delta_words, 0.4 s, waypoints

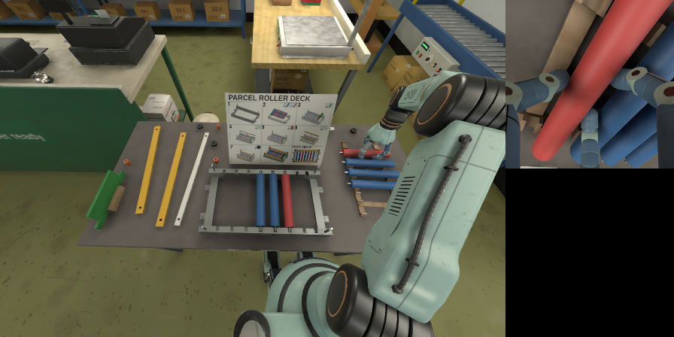R 506 615 426, -1 98 -19, -6 -20 -98, 43, tips 0 -30 147, 26 15 147, -25 15 147. Base. Head 1 60. Camera 645, 0 87 50, 100 0 0

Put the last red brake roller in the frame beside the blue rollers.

R right 0 close 20t500507498i492495497m509495497 B500500500 E499500
